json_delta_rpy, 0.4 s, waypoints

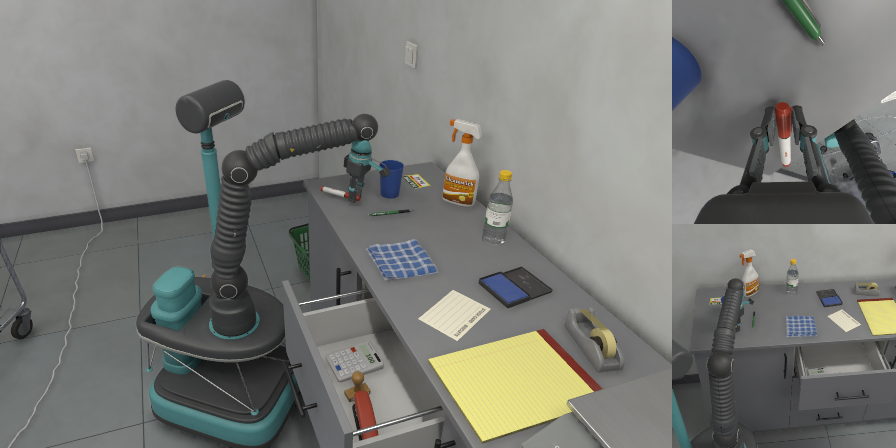R 431 200 892, -11 2 -99, -24 -97 1, 20. Camera 858 -1201 1675, -28 81 -52, 94 33 0

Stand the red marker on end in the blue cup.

{"arm": {"position": {"x": 25.0, "y": 23.0, "z": 88.2}, "rotation": {"roll": -9.8, "pitch": -22.1, "yaw": -3.9}, "grip": 0.01}}
